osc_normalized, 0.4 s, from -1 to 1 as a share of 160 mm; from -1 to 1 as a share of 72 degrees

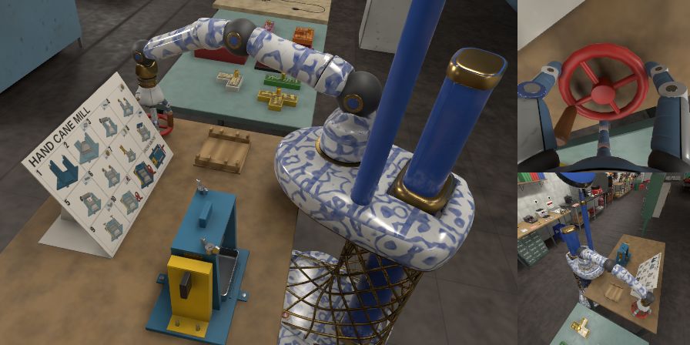R 680 135 32, -1 0 -100, 85 -53 -1, 128, tips 0 -72 148, 62 35 149, -63 36 148. Base. Camera -218 883 807, 40 -65 -65, -81 -58 8

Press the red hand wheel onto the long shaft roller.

[-0.100, -0.128, 0.402, 0.053, 0.027, -0.020, -0.59, 0.000, 0.000, 0.000, 0.000, 0.000, 0.000, 0.000, 0.000, 0.000, 0.000, 0.000, 0.000]
